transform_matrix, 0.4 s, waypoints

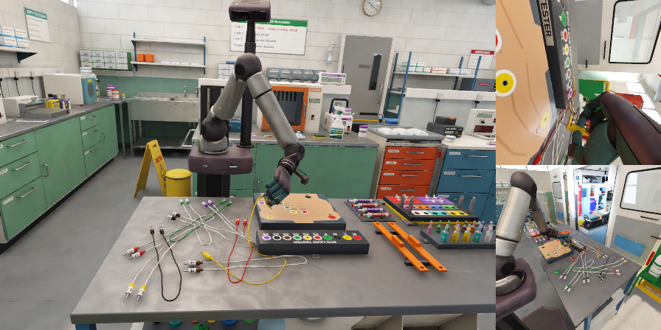R 487 186 91, 19 -73 -65, 98 19 7, 0, tips 19 36 106, 19 56 108, 7 45 63, -10 43 55, -22 42 51. Base. Camera 1384 44 506, -95 8 -30, 7 100 5
matrix: -0.075 0.979 0.187 0.487 0.651 0.190 -0.735 0.186 -0.755 0.066 -0.652 0.091; gripper: 0.000; thumb: 0.019 0.036 0.106; index: 0.019 0.056 0.108; middle: 0.007 0.045 0.063; ring: -0.010 0.043 0.055; little: -0.022 0.042 0.051
base: 0.000 0.000 0.000

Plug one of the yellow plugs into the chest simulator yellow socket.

matrix: -0.071 0.981 0.181 0.487 0.650 0.183 -0.738 0.186 -0.757 0.065 -0.650 0.083; thumb: 0.019 0.042 0.103; index: 0.021 0.049 0.104; middle: 0.007 0.045 0.062; ring: -0.010 0.044 0.055; little: -0.021 0.041 0.051
